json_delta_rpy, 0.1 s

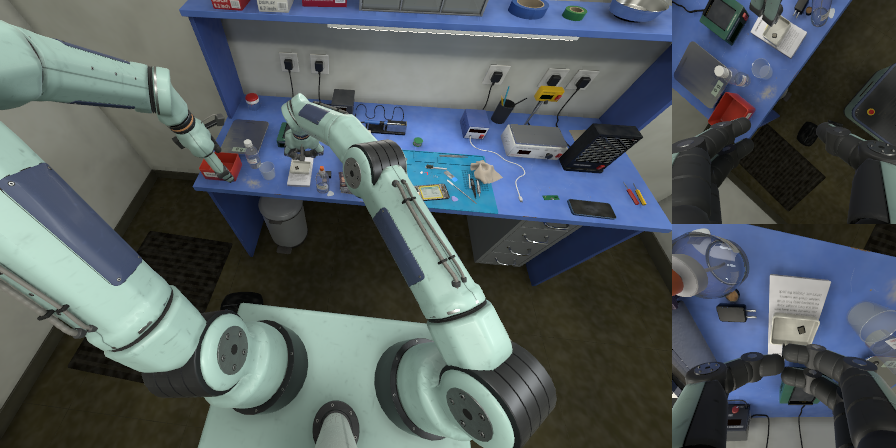R 778 213 94, 37 11 -92, -10 99 8, 0, tips 0 -11 158, 15 8 160, -15 8 160. L 559 410 251, 26 -3 -97, -74 -65 -18, 85, tips 0 55 177, 15 -53 178, -15 -53 178. Camera 38 8 829, 52 6 -85, 11 -99 0

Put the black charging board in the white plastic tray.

{"right": {"position": {"x": 0.6, "y": 3.9, "z": -5.2}, "rotation": {"roll": -0.8, "pitch": -0.7, "yaw": 1.5}}}
